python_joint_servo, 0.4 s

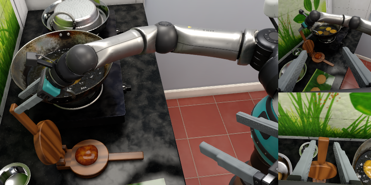R joints 88 24 -71 64 -135 67 45, 696 -141 322, 78 -4 -62, -6 -100 0, 40. L joints 66 85 -7 129 -49 67 4, 275 143 520, 50 -77 -39, -84 -55 1, 80. Torso joints 354. Camera 444 385 915, -8 -66 -75, -99 12 0
right.servo_j([1.537, 0.415, -1.243, 1.121, -2.352, 1.161, 0.780])
right.gripper.move(0.040)
left.servo_j([1.149, 1.483, -0.115, 2.255, -0.856, 1.164, 0.076])
left.gripper.move(0.080)
torso.move(0.354)

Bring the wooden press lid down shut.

right.servo_j([1.518, 0.317, -1.250, 0.896, -2.350, 1.036, 0.701])
right.gripper.move(0.039)
left.servo_j([1.150, 1.482, -0.116, 2.255, -0.857, 1.165, 0.077])
